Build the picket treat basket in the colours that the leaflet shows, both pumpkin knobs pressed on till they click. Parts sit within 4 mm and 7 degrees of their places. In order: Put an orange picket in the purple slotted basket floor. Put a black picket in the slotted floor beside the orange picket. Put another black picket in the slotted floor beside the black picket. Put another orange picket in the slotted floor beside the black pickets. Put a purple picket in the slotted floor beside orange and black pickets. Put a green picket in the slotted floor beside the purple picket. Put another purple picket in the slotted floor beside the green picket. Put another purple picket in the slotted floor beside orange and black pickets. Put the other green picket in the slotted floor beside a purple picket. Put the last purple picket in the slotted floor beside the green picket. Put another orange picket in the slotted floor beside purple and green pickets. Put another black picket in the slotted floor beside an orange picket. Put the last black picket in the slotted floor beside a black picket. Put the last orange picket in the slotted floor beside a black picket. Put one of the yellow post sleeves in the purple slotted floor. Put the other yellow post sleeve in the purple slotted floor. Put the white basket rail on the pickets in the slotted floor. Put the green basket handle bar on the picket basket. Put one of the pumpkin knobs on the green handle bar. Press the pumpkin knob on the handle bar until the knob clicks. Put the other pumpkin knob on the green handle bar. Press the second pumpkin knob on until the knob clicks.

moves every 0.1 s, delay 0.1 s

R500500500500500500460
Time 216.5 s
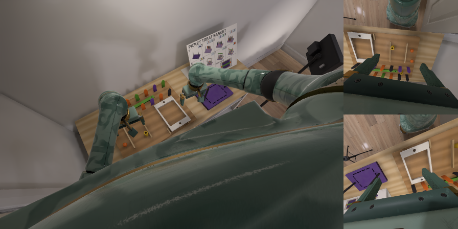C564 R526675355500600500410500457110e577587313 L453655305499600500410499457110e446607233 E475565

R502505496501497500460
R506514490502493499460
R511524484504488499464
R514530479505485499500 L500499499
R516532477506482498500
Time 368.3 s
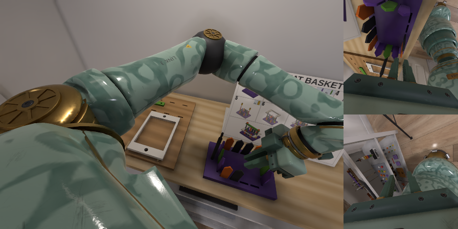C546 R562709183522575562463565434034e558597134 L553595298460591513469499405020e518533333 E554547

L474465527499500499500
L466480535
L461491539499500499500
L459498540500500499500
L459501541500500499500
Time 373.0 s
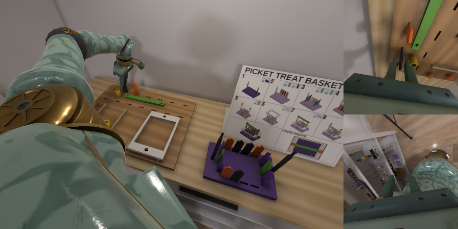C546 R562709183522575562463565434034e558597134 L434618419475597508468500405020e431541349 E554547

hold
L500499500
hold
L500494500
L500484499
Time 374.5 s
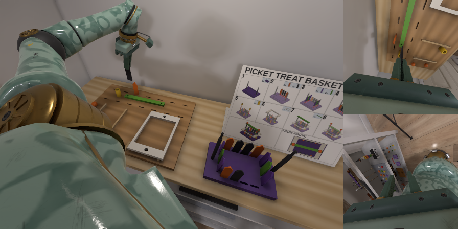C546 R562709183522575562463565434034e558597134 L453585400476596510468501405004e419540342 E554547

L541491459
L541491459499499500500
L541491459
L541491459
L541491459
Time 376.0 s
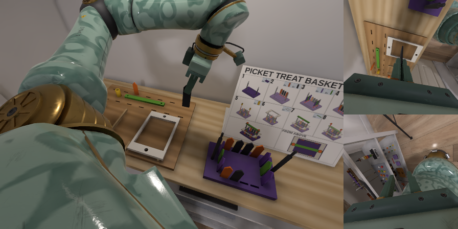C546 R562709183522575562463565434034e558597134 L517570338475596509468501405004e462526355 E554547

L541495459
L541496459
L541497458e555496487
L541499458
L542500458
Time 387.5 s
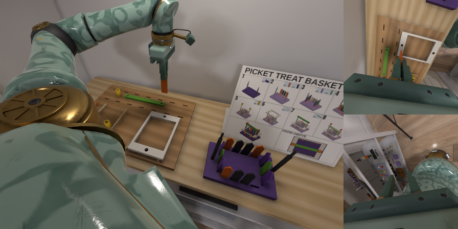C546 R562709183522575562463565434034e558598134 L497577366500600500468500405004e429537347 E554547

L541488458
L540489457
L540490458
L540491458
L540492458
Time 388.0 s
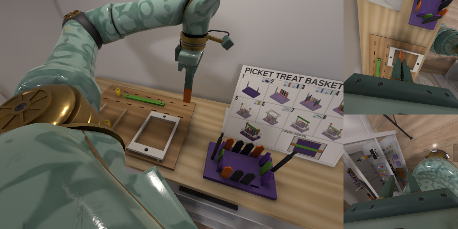C546 R562709183522575562463565434034e558598134 L516571347500600501468501405004e443533353 E554547

L541493457
L541495457
L541496458
L540498458500499499500
L540499458
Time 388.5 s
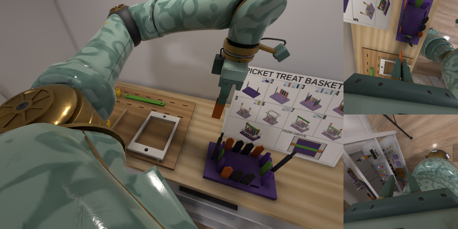C546 R562709183522575562463565434034e558598134 L539568323500600501469501405004e476530354 E554547

L541500458
L541500458499500500500
L541501457
L540504458
L537515461
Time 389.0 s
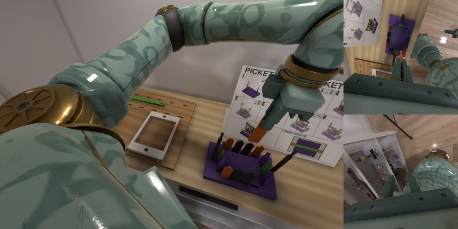C546 R562709183522575562463565434034e558598134 L560569301499600500469500405004e504529344 E554547

L532528467
L522543479
L511553490e508538494
L503558497
L500557499
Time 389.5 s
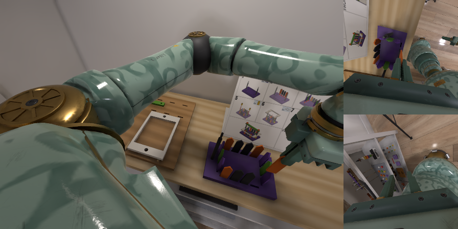C546 R562709183522575562463565434034e558598134 L570591291500600500469500405004e514544336 E554547

L499550500
L499540500
L499528500
L499518500
L500511500
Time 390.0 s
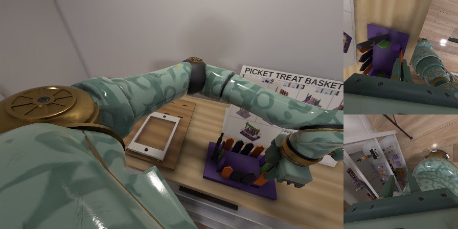C546 R562709183522575562463565434034e558598134 L570610291500600500469500405004e513555336 E554547

L500506500
hold
hold
L500500500
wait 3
L500504499501500499500
L500508499501500498500
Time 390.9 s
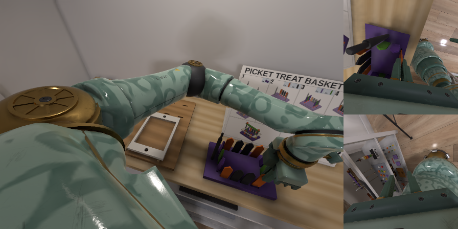C546 R562709183522575562463565434034e558598134 L570612291500600500469500405004e513556335 E554547

L500509499
L500507500
L500509501499500500500
L500511501
L499508501499500500500
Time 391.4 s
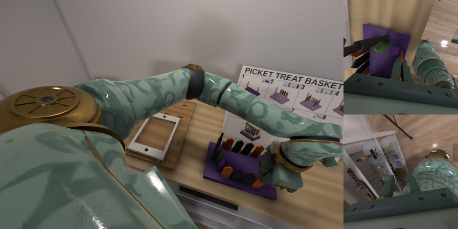C546 R562710183522575562463565434034e558598134 L570617291501600500469501405004e512560335 E554547

hold
hold
hold
L499503500500500500510
L499503500500500500509
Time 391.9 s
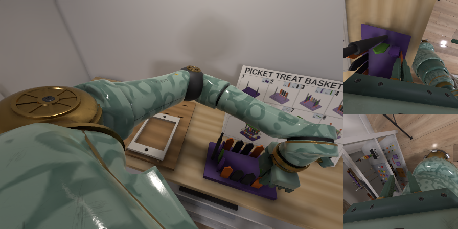C546 R562710183522575562463565434034e558598134 L570618291502600500469500405004e512560335 E554547

hold
hold
L500494500
L501486502
L501473503e502488503
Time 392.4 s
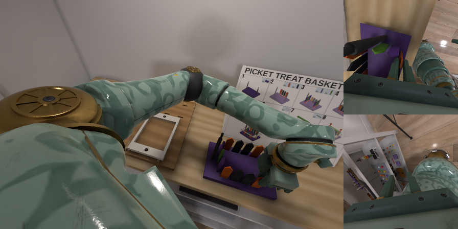C546 R562709183522575562463565434034e558598134 L570617291502600500469500405013e512559335 E554547

L501460502
L499451502500499500500
L496446503
L487451510500496500529
L475460520501492498500
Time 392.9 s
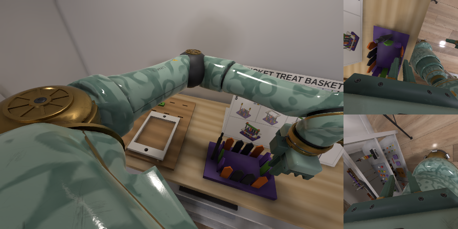C546 R562709183522575562463565434034e558598134 L569594293502600500470500405013e511545339 E554547

L464475530502489497500
L458488535502487497500
L456497536502487497500e447504525
L455500537502486497500e442506522
L455501537502486497500
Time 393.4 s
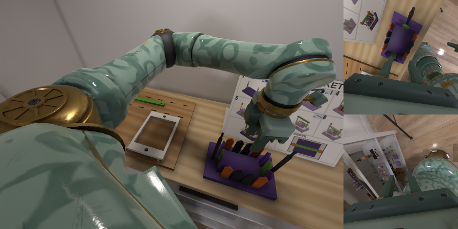C546 R562709183522575562463565434034e558598134 L550585309508600504491504401042e486543352 E554547

L454502537502486497500
L455502537502486497500
L455503538502486497500
L456504538502486497500
L455506538502486497500
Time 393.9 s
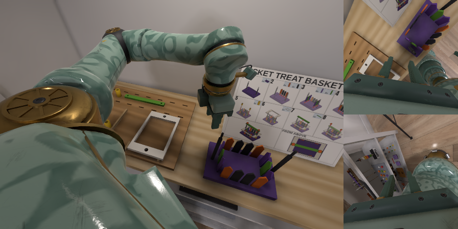C546 R562709183522575562463565434034e558598134 L527585328513599509516507402042e452543355 E554547

L456507537502487497500
L457508537503487497500
L457510537503486497500
L456511536502486497500
L455511535502487496500
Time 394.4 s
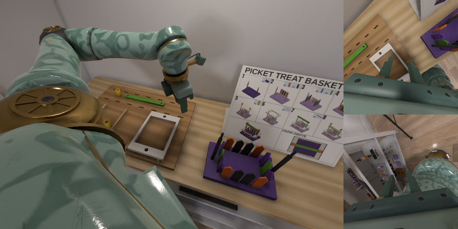C546 R562709183522575562463565434034e558598134 L504590348516597517540509409042e420537343 E554547

L456511535502487496500
L456512535502486496500e465488468
L456512536502486497500e473492472
L456512536503487497500e479494475
L457512536503487497500e482495478
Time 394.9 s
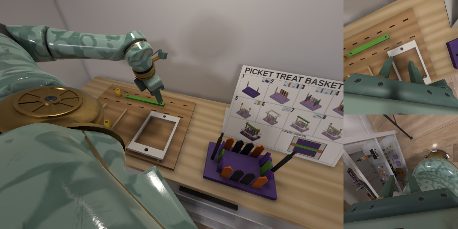C546 R562709183522575562463565434034e558598134 L481596367518595524562508422042e403531327 E554547

L457512536502486496500e485498481
L457511536502486496500e489500485
L456512536502487496500e492502488
L457512536502487497500e495503493
L457512536503486497500e496505495
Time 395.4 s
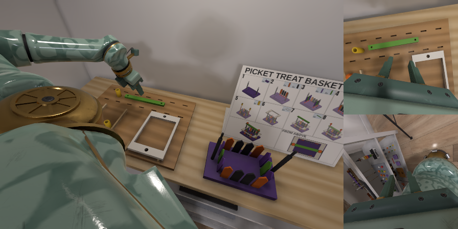C546 R562709183522575562463565434034e558597134 L458603386518593531579505439042e398531320 E554547

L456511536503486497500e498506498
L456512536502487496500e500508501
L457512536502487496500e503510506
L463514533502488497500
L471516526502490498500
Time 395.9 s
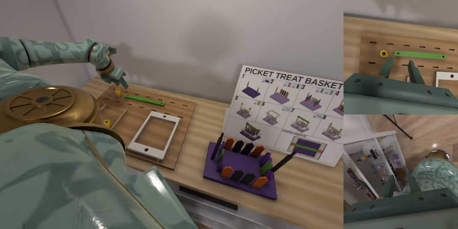C546 R562709183522575562463565434034e558598134 L435610405516591539592501460042e399536322 E554547

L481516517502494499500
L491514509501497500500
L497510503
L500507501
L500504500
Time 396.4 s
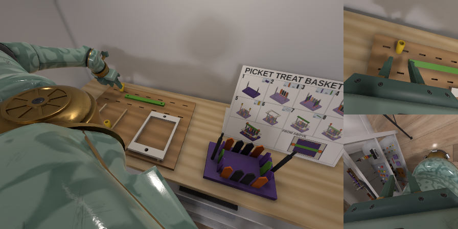C546 R562709183522575562463565434034e558598134 L427617411514590541595500468042e401538325 E554547

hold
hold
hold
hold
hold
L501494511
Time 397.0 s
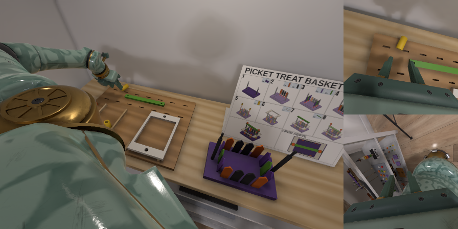C546 R562709183522575562463565434034e558598134 L428618411514590542595500468042e401538325 E554547

L501489523
L502491529
L501496528500499500500
L501502519
L500506509
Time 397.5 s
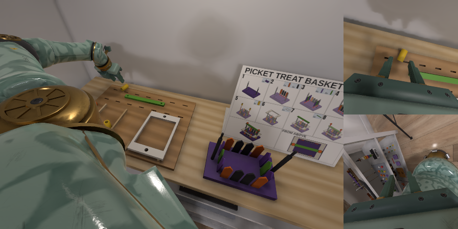C546 R562709183522575562463565434034e558598134 L428615423514590541595500468042e409540334 E554547

L500507503
L499505501
hold
hold
hold
hold
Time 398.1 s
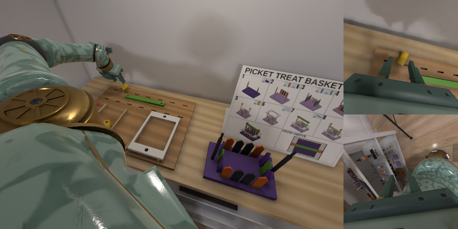C546 R562709183522575562463565434034e558598134 L428617424514590542595500468042e410540335 E554547

hold
L494499488
L487497476e478498478
L480495464e470496467
L478495458
L475495454
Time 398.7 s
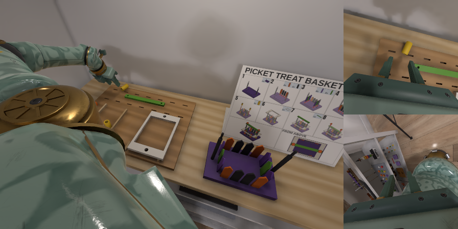C546 R562709183522575562463565434034e558598134 L421616411514590542595500469042e400538323 E554547

L474495453
L474495452e477491454
L475495451e480493452
L475495451
L474496452499501499500
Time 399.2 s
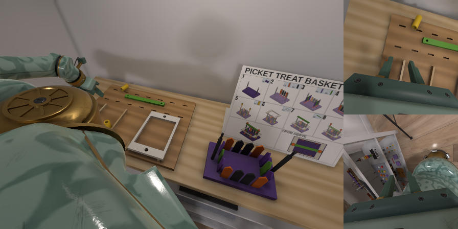C546 R562709183522575562463565434034e558598134 L408613386513590542595501468042e388533299 E554547

L474496453
L476498455
L481503463e499487472
L486508474e501485486
L492510486e501491497
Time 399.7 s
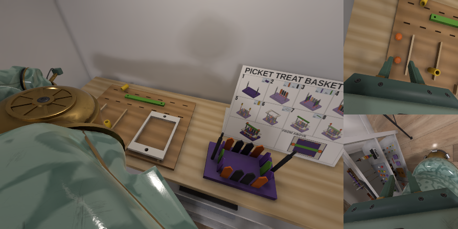C546 R562709183522575562463565434034e558598134 L397614366514590542595500468042e386527281 E554547

L496510493e501495503
L498508497e501497506
L500505500e501497506
L500503500e501497505
Le500499501
